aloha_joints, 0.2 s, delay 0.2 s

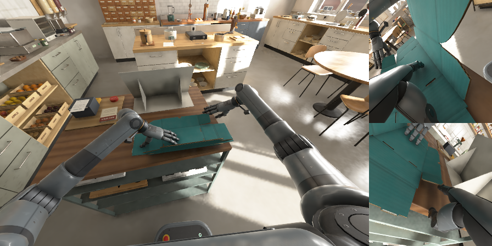R joints 46 40 -24 59 85 -75 -74, 683 -285 860, 14 1 -99, 23 97 5, 64, tips 25 68 109, 34 145 94, 6 153 102, -22 146 95. L joints 29 43 -35 109 74 -76 -40, 509 100 857, 1 6 -100, -4 100 6, 96, tips 23 35 110, 33 -142 97, 6 -155 99, -22 -144 97. Torso joints 657. Base. Camera 129 -10 1413, 69 -6 -72, -9 -100 0
[0.501, 0.748, -0.609, 1.895, 1.288, -1.328, -0.704, 1.00, 0.023, 0.035, 0.110, 0.033, -0.142, 0.097, 0.006, -0.155, 0.099, -0.022, -0.144, 0.097, 0.795, 0.701, -0.415, 1.023, 1.481, -1.300, -1.296, 0.67, 0.025, 0.068, 0.109, 0.034, 0.145, 0.094, 0.006, 0.153, 0.102, -0.022, 0.146, 0.095, 0.657, 0.000, 0.000, 0.000]

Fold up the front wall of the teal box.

[0.503, 0.740, -0.616, 1.868, 1.296, -1.322, -0.727, 1.00, 0.021, 0.027, 0.115, 0.033, -0.143, 0.096, 0.006, -0.151, 0.104, -0.022, -0.144, 0.097, 0.808, 0.682, -0.428, 1.008, 1.473, -1.289, -1.290, 0.52, 0.027, 0.081, 0.099, 0.033, 0.145, 0.094, 0.006, 0.153, 0.102, -0.022, 0.147, 0.094, 0.658, 0.000, 0.000, 0.001]
